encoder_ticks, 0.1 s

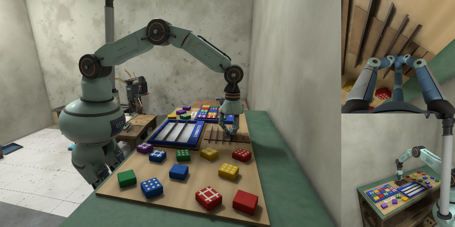R joints 3 57 62 0 54 -3, 629 -38 31, -1 0 -100, 100 -1 -1, 0, tips 0 -9 146, 5 4 146, -5 4 146. Torso joints 284. Base. Camera 597 -852 366, -27 92 -29, 96 26 -5
2085,2697,2754,2051,2662,2016,0,0,-9,146,5,4,146,-5,4,146,284,0,0,2048

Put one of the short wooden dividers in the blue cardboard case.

2085,2679,2758,2051,2675,2010,31,0,17,129,-23,-13,120,24,-14,119,284,0,0,2048
